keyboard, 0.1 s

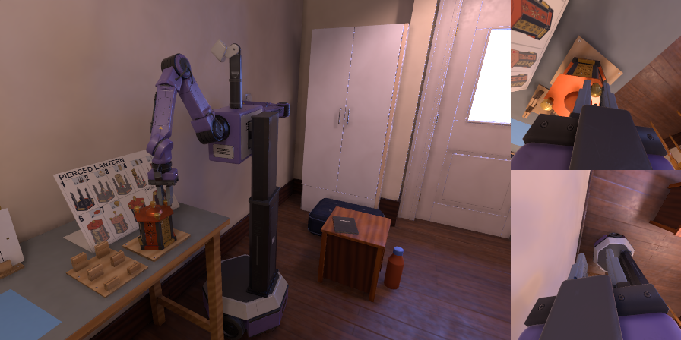R -133 435 1996, 0 100 0, 100 0 -8, 36. L -331 462 955, 0 100 0, 100 0 -3, 20. Base. Camera 607, 0 33 94, 100 -1 0

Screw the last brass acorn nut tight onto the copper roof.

L> x20
